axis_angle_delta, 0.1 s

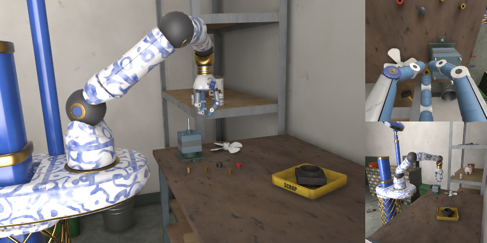R 484 196 183, 0 -1 -100, -86 52 -1, 8, tips 0 -11 146, 11 6 146, -11 6 146. Base. Camera 117 -959 420, 22 95 -21, 97 -24 -5

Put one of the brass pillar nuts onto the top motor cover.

position: -2.2 1.6 0.0; rotation: 0.00 0.04 1.00 12.5; gripper: 0.0; thumb: 0.0 1.0 -0.5; index: -1.3 -0.8 -0.7; middle: 1.3 -0.8 -0.7
